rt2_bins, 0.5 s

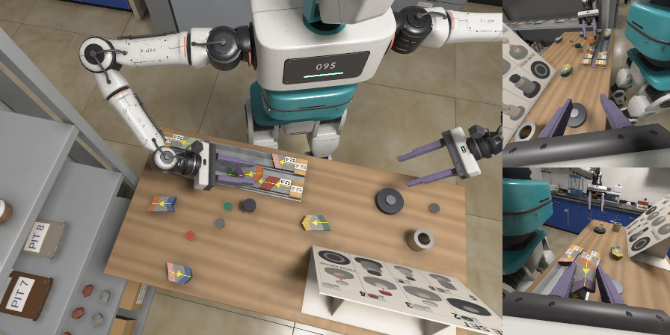R 289 -208 98, 7 88 -48, 100 -8 0, 47. L 349 245 131, 0 -77 -64, -100 -1 0, 68. Base. Camera 670 -229 1032, -39 3 -92, 11 99 -2

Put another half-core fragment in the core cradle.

0 73 67 121 97 131 77 185 128 128 128 128 128 128 119 128 128 128
